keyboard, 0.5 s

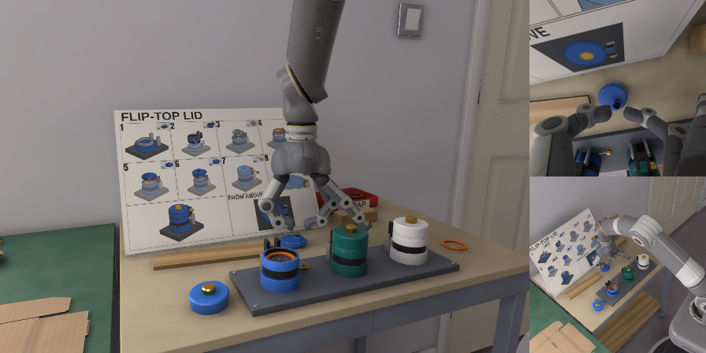R 69 263 693, 0 100 0, 99 0 11, 17, tips 0 -21 158, 30 125 157, 0 19 160, -30 124 157. Base. Camera 303, 0 22 97, 100 0 0

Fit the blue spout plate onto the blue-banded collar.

> a1 f17 s1 x1
